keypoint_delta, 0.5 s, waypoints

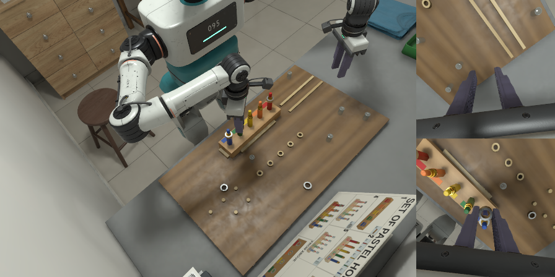R -2 792 536, 0 100 -1, -19 -1 -98, 25. L 362 796 746, 0 100 0, -21 0 98, 36. Base. Camera 970, -11 84 53, 99 14 0

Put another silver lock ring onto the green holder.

R505502541484501496515501508 L500500500 B500500500
